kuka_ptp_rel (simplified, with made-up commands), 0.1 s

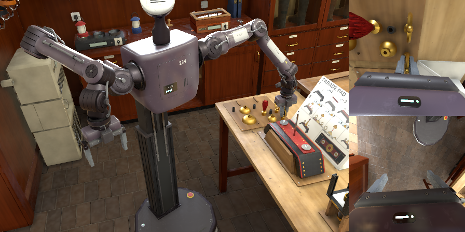R joints 28 136 -15 133 -73 42 122, 284 -393 408, 0 0 -100, 0 100 0, 110. L joints 24 95 -81 73 -35 18 53, 207 674 36, 0 0 -100, 43 90 0, 12. Torso joints 834. Base. Camera 1049 -622 1061, -69 45 -57, 59 81 -7

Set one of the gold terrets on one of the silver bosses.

L: PTP_REL {A1 0.01, A2 0.03, A3 0.00, A4 0.06, A5 0.00, A6 -0.03, A7 0.01}
L: GRIP(0.1)
